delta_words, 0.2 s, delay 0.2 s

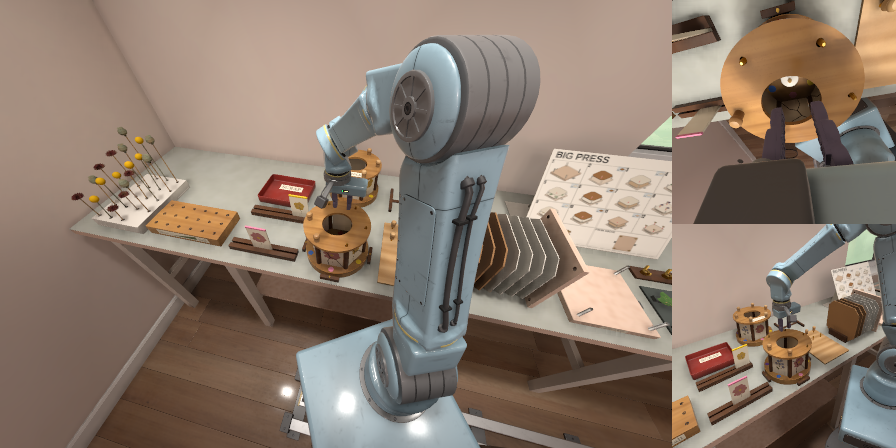R 4 460 482, 0 100 1, 98 0 -21, 28. Base. Head -18 49. Camera 1457, 0 75 66, 100 0 0

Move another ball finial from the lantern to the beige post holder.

R left 82 down 4 near 6 tipaway 0 B500500500
